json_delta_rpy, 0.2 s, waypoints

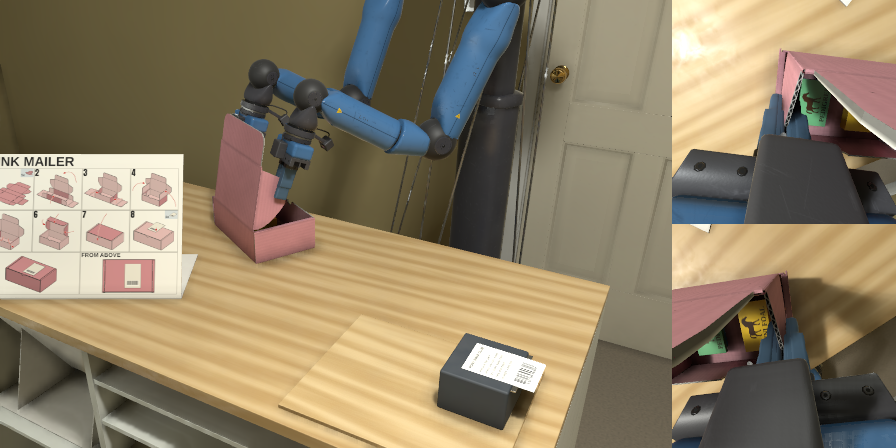R 582 -127 160, 36 2 -93, 7 -100 1, 6. L 577 98 160, 37 0 -93, -4 -100 -1, 6. Base. Camera 1146 1326 737, -45 -78 -44, -87 50 0

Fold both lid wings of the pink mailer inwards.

{"right": {"position": {"x": -15.0, "y": 5.6, "z": -18.6}, "rotation": {"roll": 2.7, "pitch": -11.7, "yaw": -5.7}, "grip": 0.00}, "left": {"position": {"x": -14.7, "y": -6.3, "z": -17.2}, "rotation": {"roll": -2.0, "pitch": -11.6, "yaw": 5.7}, "grip": 0.00}}
